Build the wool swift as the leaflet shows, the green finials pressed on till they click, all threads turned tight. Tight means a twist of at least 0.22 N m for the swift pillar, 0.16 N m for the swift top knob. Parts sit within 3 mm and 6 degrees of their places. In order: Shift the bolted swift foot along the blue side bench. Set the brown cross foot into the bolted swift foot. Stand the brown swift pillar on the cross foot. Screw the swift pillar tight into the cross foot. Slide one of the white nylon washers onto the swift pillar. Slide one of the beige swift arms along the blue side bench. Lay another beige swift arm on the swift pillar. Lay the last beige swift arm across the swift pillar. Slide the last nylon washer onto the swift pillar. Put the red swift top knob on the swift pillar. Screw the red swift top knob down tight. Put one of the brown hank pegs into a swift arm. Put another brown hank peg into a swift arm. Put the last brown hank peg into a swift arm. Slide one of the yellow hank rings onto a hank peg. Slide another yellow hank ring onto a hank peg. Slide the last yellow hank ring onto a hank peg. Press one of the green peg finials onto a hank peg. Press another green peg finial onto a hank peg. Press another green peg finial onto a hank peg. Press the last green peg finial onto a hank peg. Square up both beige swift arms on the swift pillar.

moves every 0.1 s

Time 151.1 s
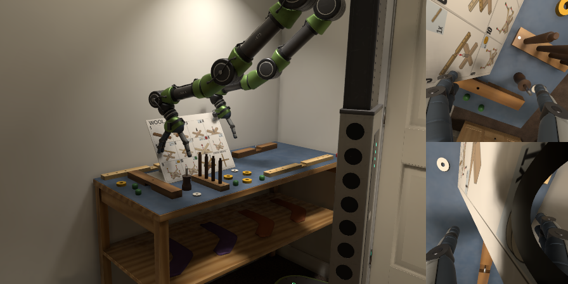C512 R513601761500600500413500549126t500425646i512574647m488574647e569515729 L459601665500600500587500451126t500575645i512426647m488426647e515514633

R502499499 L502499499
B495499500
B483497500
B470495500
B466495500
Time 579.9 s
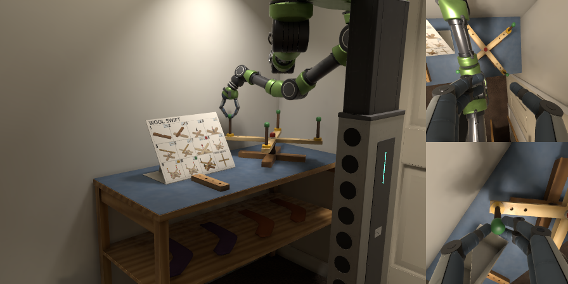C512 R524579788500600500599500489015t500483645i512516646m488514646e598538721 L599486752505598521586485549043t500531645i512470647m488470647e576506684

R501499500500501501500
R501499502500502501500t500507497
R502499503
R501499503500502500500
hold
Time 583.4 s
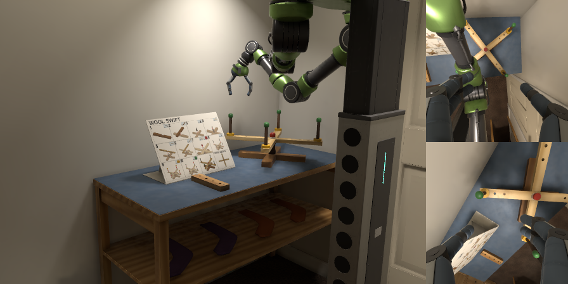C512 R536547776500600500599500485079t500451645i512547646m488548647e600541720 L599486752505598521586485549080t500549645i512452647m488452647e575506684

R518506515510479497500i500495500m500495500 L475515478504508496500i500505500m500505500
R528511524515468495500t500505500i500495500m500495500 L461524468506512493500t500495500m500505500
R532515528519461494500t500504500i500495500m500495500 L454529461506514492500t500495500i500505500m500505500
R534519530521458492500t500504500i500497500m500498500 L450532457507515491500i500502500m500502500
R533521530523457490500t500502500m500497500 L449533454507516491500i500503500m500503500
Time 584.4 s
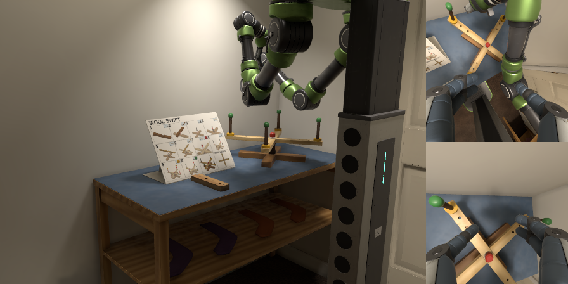C512 R558562797498586551566463565064t500459645i512540646m488540647e612551718 L566508725533589531592462512063t500540645i512460647m488460647e544540664

R526529515524457485500 L459550464507517490500
R527527511523457485500 L467558475507515490500
R528525507522456484500 L477564487507513491500
R529523504520455484500 L489568501506510492500
R530522502518454483500 L500569511505507495500
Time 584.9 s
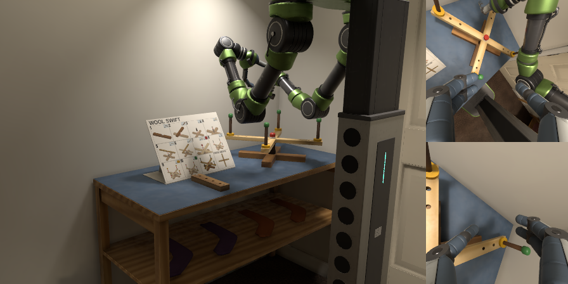C512 R567571802481571567519435574064t500459645i512540646m488540647e621560710 L554528717549582531587451491064t500541645i512460647m488460647e538555647

R531519499516454482500 L509568520503505499500
R532517495514454482500 L516567525501504503500
R532515491512454481500 L520565528499504507500
R532514487510453480500 L522564529497505511500
R531514483508454479500 L521564529495506514500
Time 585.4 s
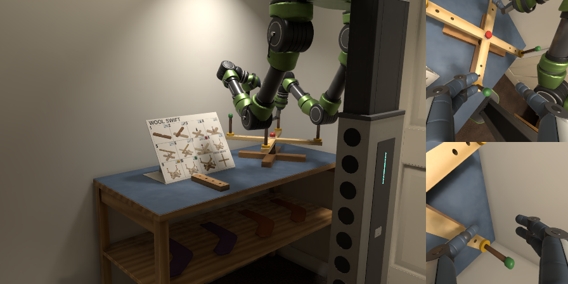C512 R579579801454566559456425549064t500459645i512540646m488540647e630565705 L560557727550582528587453484064t500541645i512460647m488460646e545560643

R530513479507454477500 L521563529493506516500
R528513474505455476500 L520563528492507518500
R528512471505455475500 L519562528491508519500
R527512467504455474500 L518559525491508520500
R527512465504455474500 L517554522491508521500
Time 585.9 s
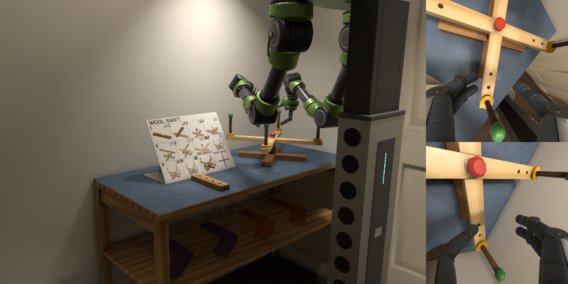C512 R590585791448578534417444504064t500459645i512540646m488540647e634568700 L567582738531594514594472479064t500541645i512460647m488460646e551555652

R526512464503455474500 L515547518491507522500
R525512463503455475500 L513541515491507522500
R524513463503455475500 L511533511493506520500
R524514464503455476500 L509526508494505517500
R523515465503454476500 L506516505
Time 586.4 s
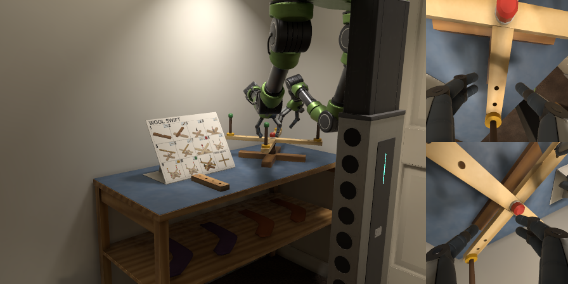C512 R599590778462592512416471455064t500459645i512540646m488540647e637572691 L571598744507600502596494472064t500541645i512460647m488460646e559546662

R521516467503454476500 L503508502498501506500
R518518470503455477500
R515520475503457478500
R511519481503463481500
R508517486502470485500
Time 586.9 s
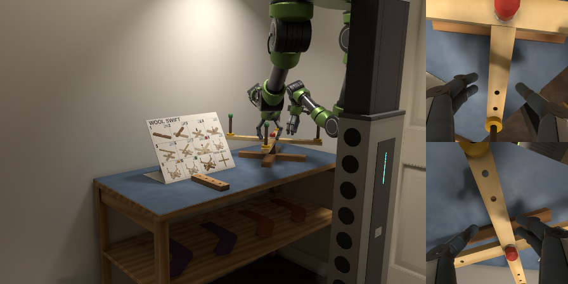C512 R607598766491600500455496411064t500459645i512540646m488540647e641575679 L572601745500600500596500471064t500541645i512460647m488460646e560544664

R505511492501481490500
hold
hold
R500500498
hold
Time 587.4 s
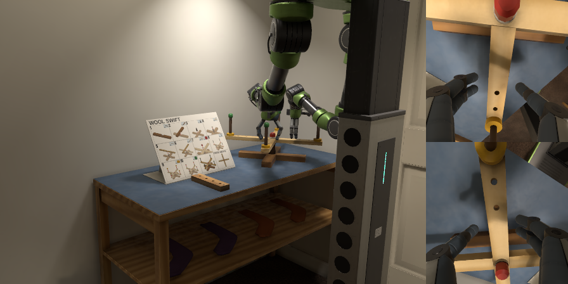C512 R609601764500600500471500404064t500459645i512540646m488540647e642575676 L572601745500600500596500471064t500541645i512460647m488460646e560544664

hold
hold
R499507498501500501500t500505500i500495500m500495500 L500507497t500495500i500505500m500505500
R499514497 L501515496501500500500
R499520497t500505500i500495500m500495500 L501521496t500495500i500505500m500505500
R499521497t500502500i500499500m500499500 L501521497t500499500i500501500m500501500
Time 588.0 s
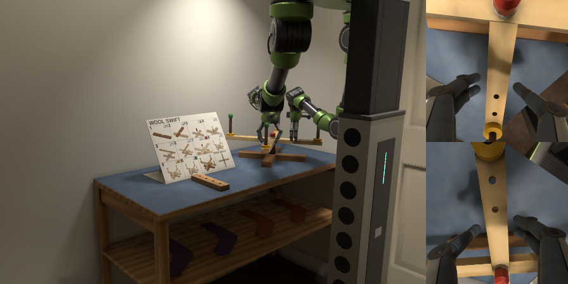C512 R608605764500600500471500404054t500464645i512535647m488535647e643576674 L573605745500600500596500471055t500536645i512464647m488464647e560545663

R499515498t500505500i500496500m500496500 L500515498t500495500i500504500m500503500
R500508499t500502500i500499500m500498500 Lt500498500i500503500
Rt500505499i500495499m500495499 L500503499t500496500m500503500
Rt500499500i500499500m500499500 Lt500501500i500501500m500501500
Lt500501500
hold
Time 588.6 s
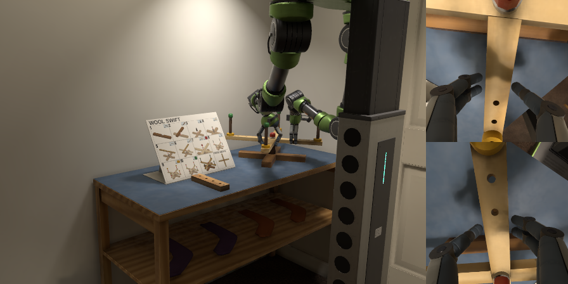C512 R608608764499600500471500404049t500466645i512533646m488532647e644576673 L573609745500600501596500471050t500534645i512467647m488467647e560545663

Rt500504500i500496500m500496500 Lt500496500i500504500m500504500
Ri500495500m500495500 Lt500495500i500505500m500505500
Rt500505500i500495500m500495500 Lt500495500i500505500m500505500
Rt500505500i500495500m500495500 Lt500495500i500505500m500505500
Rt500505500i500495500m500496500 Lt500495500i500505500m500505500
Rt500502500i500498500m500498500 Lt500498499i500502499m500502499
